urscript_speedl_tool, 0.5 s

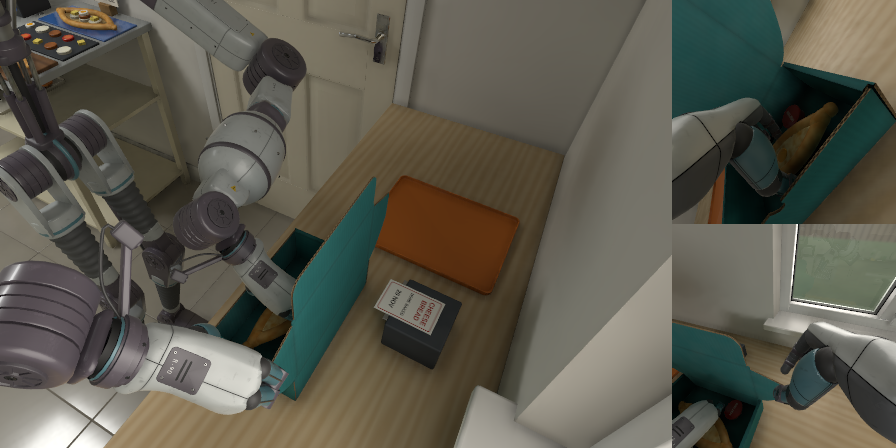R -88 519 238, 19 89 42, 89 3 -46, 11, tips 21 36 153, 23 80 155, 9 54 93. L -70 743 461, 24 93 28, -77 0 64, 44, tips 21 -14 153, 22 -102 155, 9 -55 79. Base. Camera 783, 2 74 68, 100 -3 0

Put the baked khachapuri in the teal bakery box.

speedl(in_tool([0.000, 0.000, 0.000, 0.00, 0.00, 0.00]), a=5) # right
rq_move(231) # right
set_thumb([0.000, 0.000, 0.000]) # right
set_index([0.000, 0.000, 0.000]) # right
set_middle([0.000, 0.000, 0.000]) # right
speedl(in_tool([0.002, 0.000, 0.005, 0.00, 0.00, 0.00]), a=5) # left
rq_move(154) # left
set_thumb([0.000, 0.019, 0.001]) # left
set_index([-0.001, -0.020, 0.000]) # left
set_middle([0.000, 0.000, 0.000]) # left
set_base([0.000, 0.000, 0.000])
